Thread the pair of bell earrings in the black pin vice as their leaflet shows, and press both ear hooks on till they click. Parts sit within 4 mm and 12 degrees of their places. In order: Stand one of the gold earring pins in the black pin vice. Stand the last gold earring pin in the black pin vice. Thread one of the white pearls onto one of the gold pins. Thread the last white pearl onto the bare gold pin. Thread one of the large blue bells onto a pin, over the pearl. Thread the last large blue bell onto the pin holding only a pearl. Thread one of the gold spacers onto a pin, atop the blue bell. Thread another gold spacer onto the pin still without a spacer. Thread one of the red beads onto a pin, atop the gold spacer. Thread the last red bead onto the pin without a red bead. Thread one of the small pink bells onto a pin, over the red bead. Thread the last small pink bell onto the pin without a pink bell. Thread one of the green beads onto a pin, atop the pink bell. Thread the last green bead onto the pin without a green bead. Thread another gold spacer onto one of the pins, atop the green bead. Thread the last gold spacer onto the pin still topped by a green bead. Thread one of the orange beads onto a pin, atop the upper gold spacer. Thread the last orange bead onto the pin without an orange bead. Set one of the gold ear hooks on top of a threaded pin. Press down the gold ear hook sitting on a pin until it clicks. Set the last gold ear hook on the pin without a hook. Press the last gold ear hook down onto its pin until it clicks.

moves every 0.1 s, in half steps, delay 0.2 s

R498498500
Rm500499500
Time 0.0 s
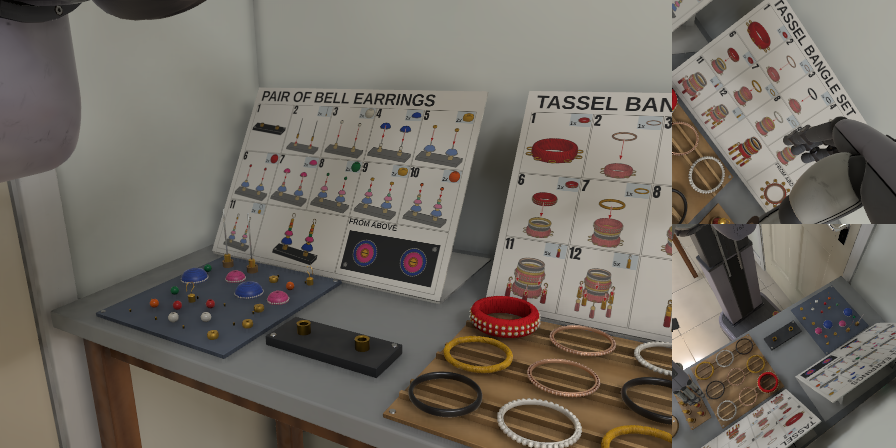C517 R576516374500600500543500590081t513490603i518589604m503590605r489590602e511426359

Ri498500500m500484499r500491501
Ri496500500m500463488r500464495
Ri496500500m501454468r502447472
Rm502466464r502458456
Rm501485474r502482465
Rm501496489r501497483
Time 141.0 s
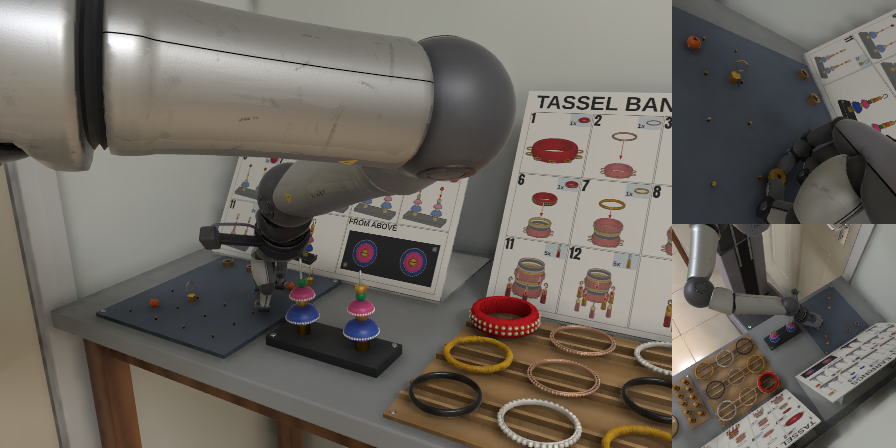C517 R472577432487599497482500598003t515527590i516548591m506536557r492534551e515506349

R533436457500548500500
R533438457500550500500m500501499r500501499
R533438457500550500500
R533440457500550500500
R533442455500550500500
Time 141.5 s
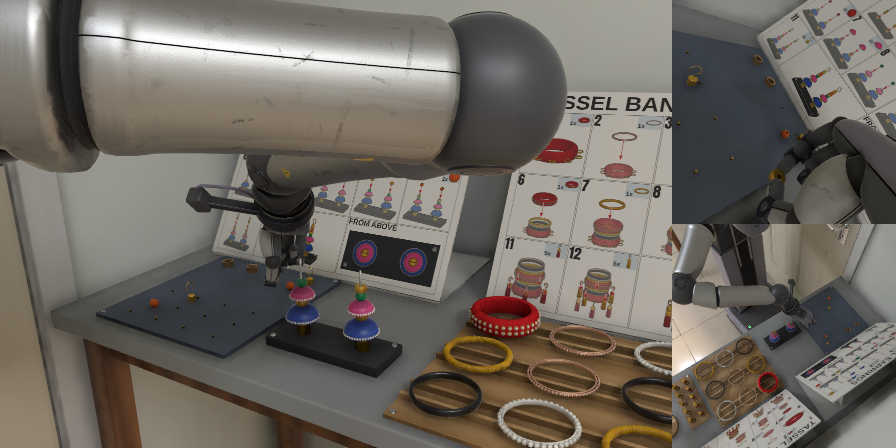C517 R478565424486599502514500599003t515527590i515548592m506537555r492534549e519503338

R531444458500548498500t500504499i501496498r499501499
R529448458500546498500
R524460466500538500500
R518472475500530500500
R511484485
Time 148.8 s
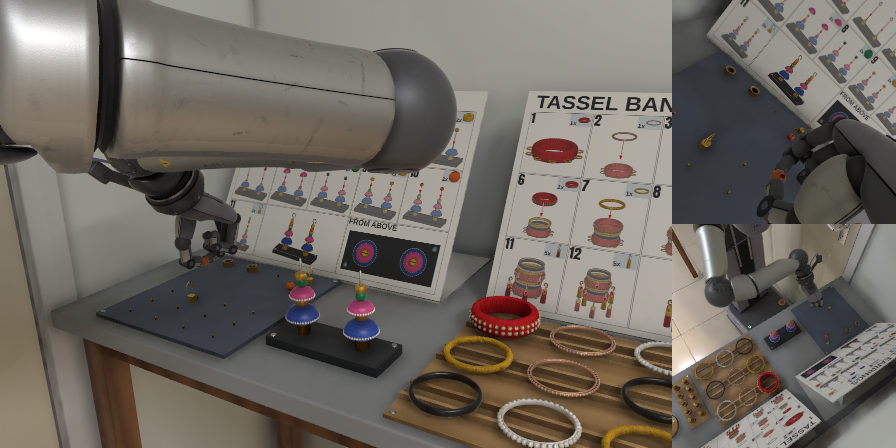C517 R459560426489599509563500578002t515528590i516547592m506537556r492535550e508508362

R617466435498492498500
R619470435500492498500
R619472435500492498500
R618478437500494500500
R612482439500494500500
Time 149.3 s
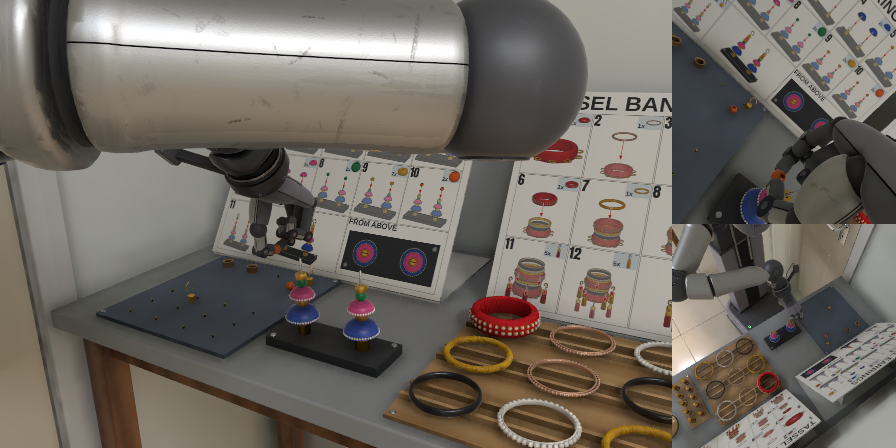C517 R483553414489599508559500581002t515528590i516547592m506537556r492535550e520500334

R592494449
R571500461500496500500
R542504477
hold
R506502498
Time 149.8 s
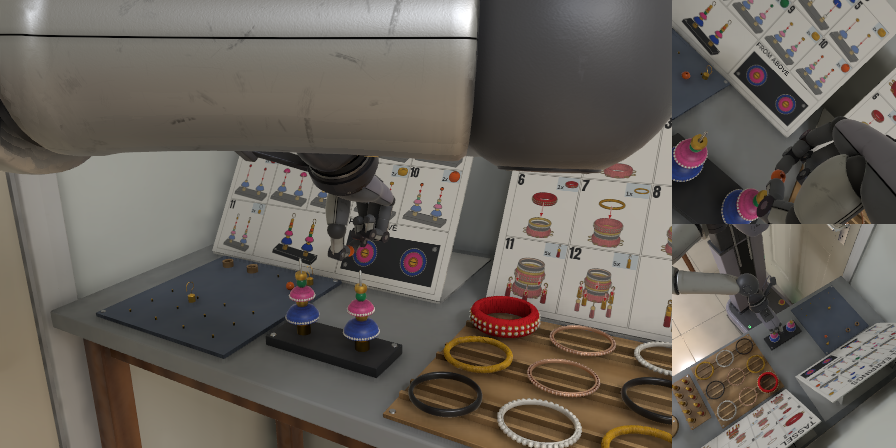C517 R502551403488599508556500583002t515528590i516547592m506537556r492535550e519497310

hold
hold
R498510500
R498518500
R498524500
R498524500
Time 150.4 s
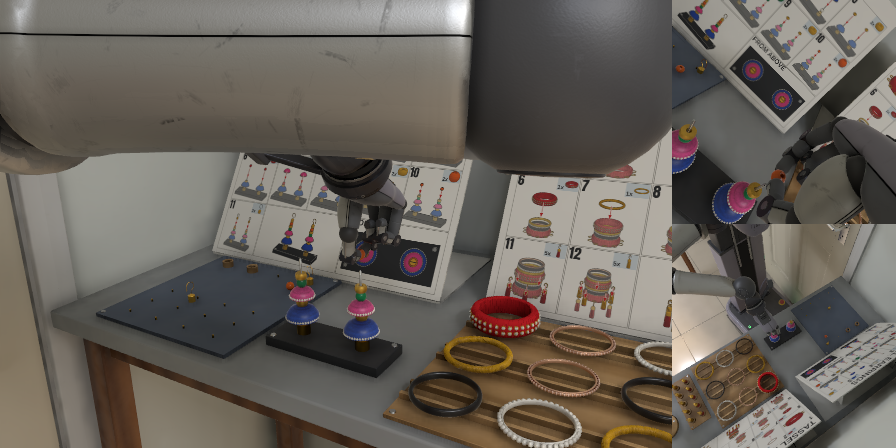C517 R504551402488599508555500583002t515528590i516547592m506537556r492535550e518497308

R498528500
R498530500
R498524500
hold
R498504500
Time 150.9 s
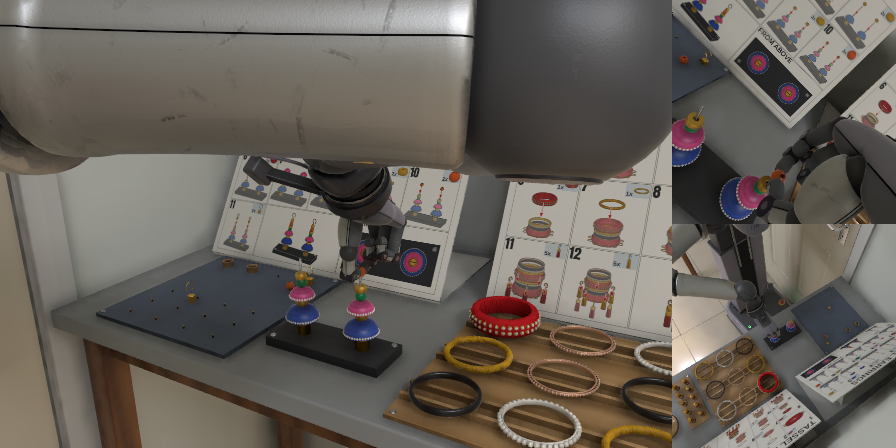C517 R504557402488599507555500583002t515528590i516547592m506537556r492535550e518497309

hold
Ri500496498
hold
Rt501502500i500497499
Rt500501500i500499500
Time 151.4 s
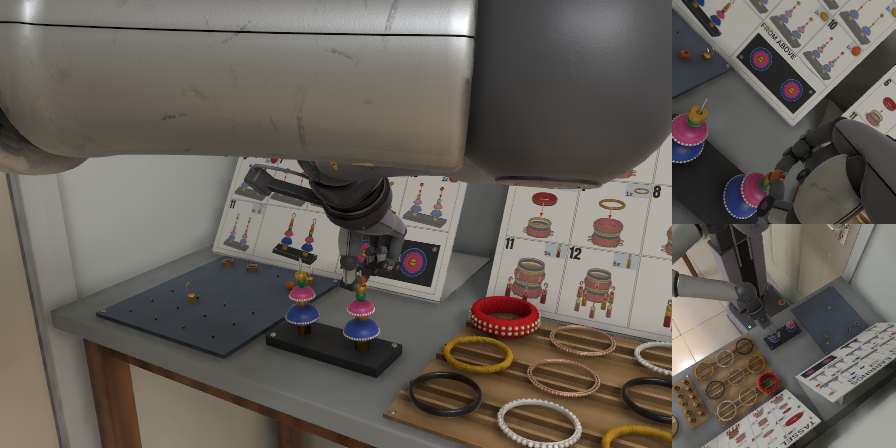C517 R504558402488599507555500583002t515528590i516547592m506537556r492535550e518498309

R498498500500498500500t500499500i501501500
Rt500498500i501503500
R498496502500500500500t500497499i500504499
R495486508500506500500t500496500i500504500
R489474519500514500500t500498500i499505500m500500502r500500502
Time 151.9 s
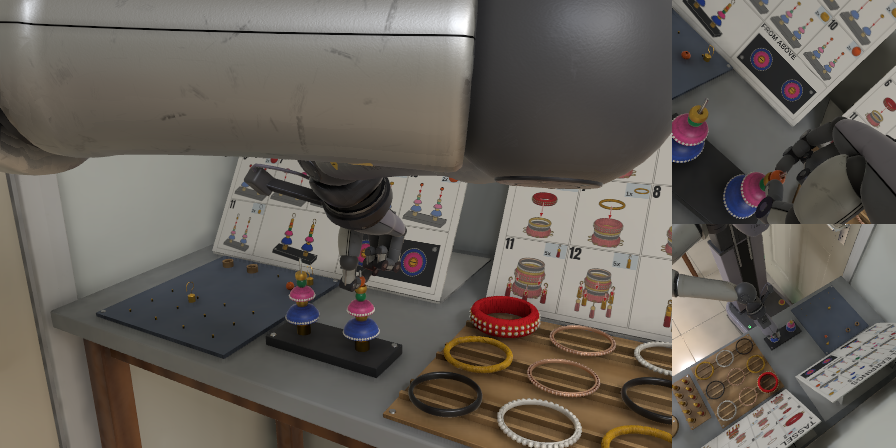C517 R504558402488599507555500584004t515526590i516549592m506537556r492535550e518498309

R480472534500524500500m500500504r500499504
R474476548500536500500i499502500m500500505r500499504e510508577
R466486561500544498500r500499503e510512604
R463494567500548498500m499500502r500500502e505518616
R461500569500548498500
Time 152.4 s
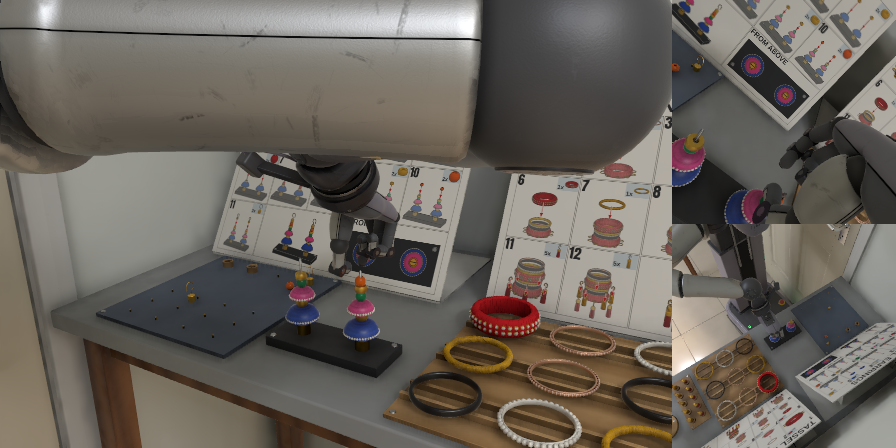C517 R502555406489599509563500577010t515524590i515555592m506536560r492534553e520498315

R461504567500548500500m500500501
R461508567500550500500
R461512567500550500500
R461514567500550498500
R461518567500548498500
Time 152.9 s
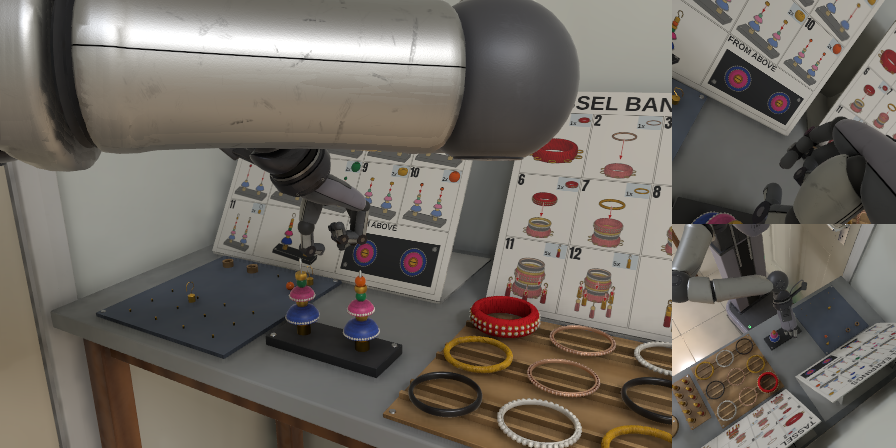C517 R495555418492599511583501555010t515524590i515555592m505536562r492534555e519501339

R461520567502548498500
R461524567502548498500
R461530565502550500500e431536595
R461536565500550500500
R461546565500548500500
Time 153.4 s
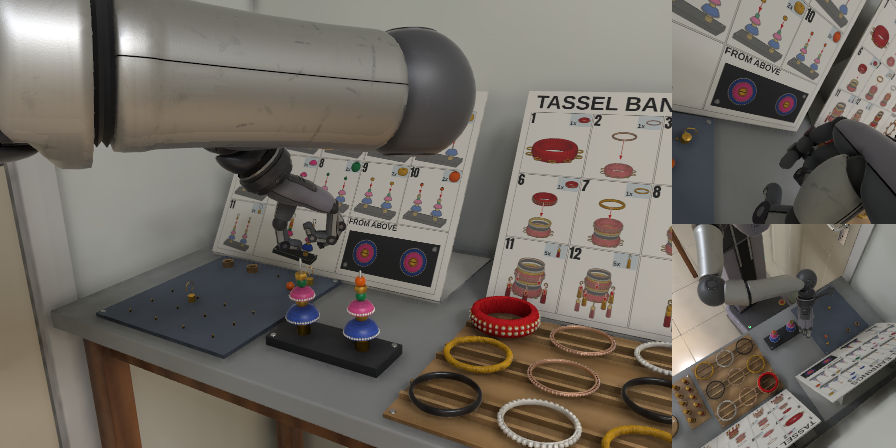C517 R488559433497599513598500521010t515524590i515555592m505536562r492534555e510504361

R463556561500544500500
R469558546500534498500
R480554532502524498500
R489538515
hold
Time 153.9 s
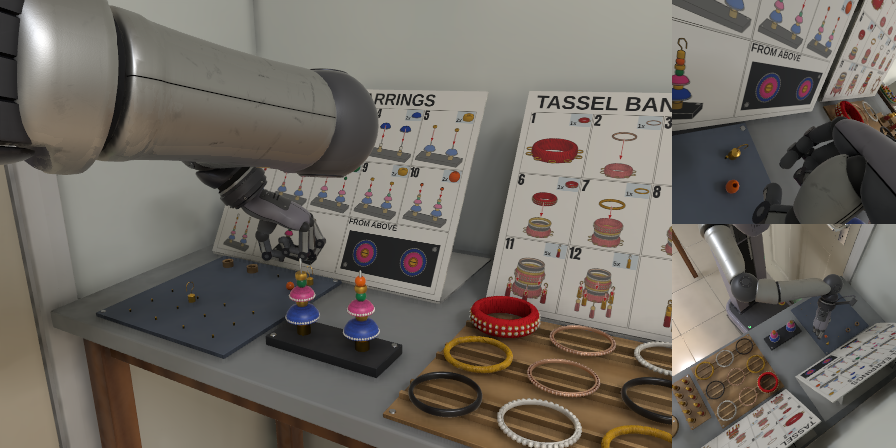C517 R482567445500599513600501492010t515524590i515555592m505536562r492534555e494512377

hold
R498502500500500500500
hold
hold
hold
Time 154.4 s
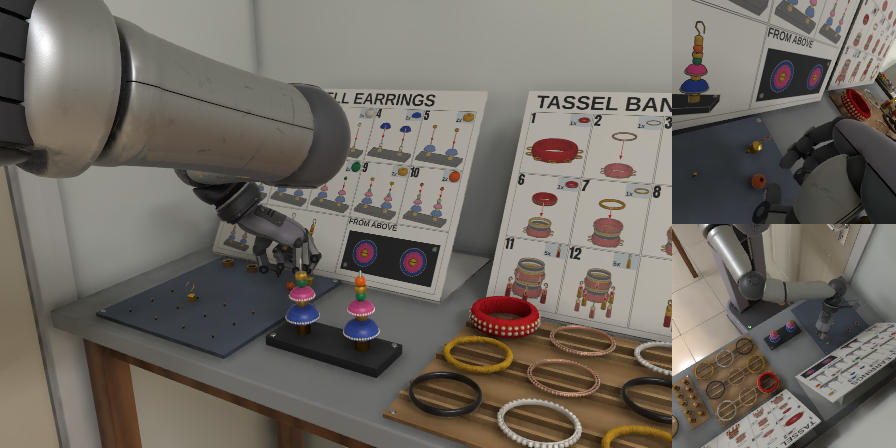C517 R480573448502599514599500484010t515524590i515555592m505536562r492534555e490514380

R498510502
R500524506
R500532506
R498532506
R498520502
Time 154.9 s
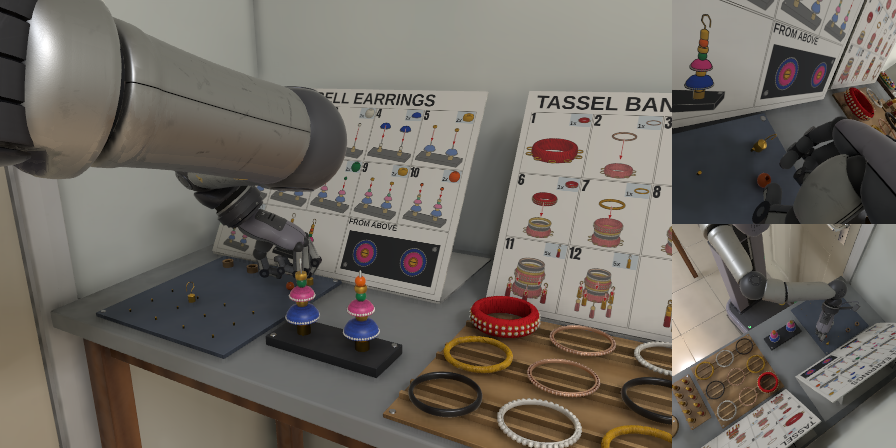C517 R480575448502599513599500484010t515524590i515555592m505536562r492534555e489515380

hold
hold
hold
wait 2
Rt499504500i500496500
Ri500495500
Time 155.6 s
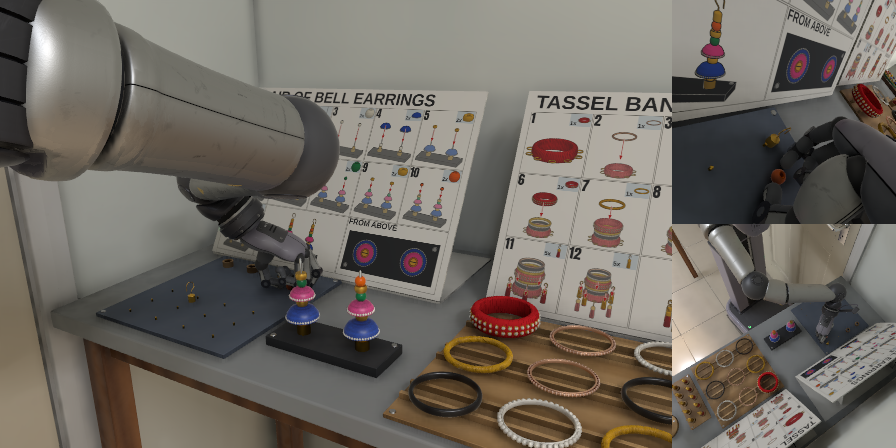C517 R480579449502599513599500484010t515524590i515555592m505536562r492534555e487516381

Rt500504500i501495500
Ri501495500
Rt500502500i500495500
Rt500498500i500499499
R498500500t500501499i500498498m500500498r500500498
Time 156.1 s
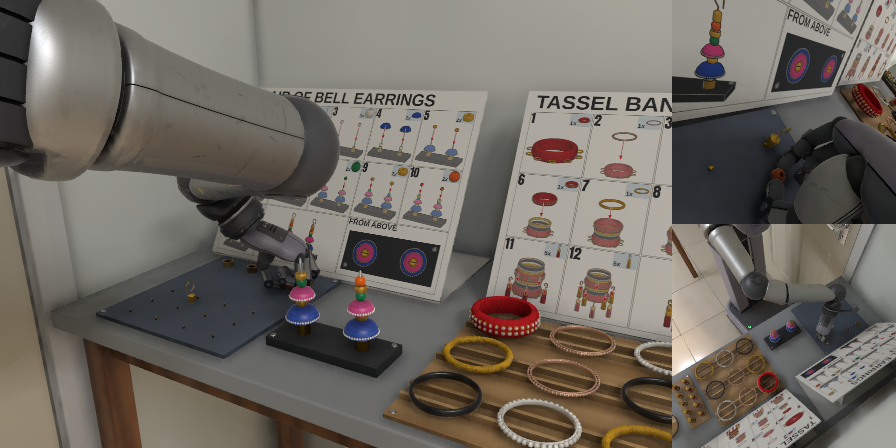C517 R480579449502599513599500484003t514528590i516549592m505536562r492534555e487516381

Rm500500497
Rt501504499i501497499r500500497
R498496498m500500497
R499486492500494500500t500502499r500500498
R503472484500486500500r500501498
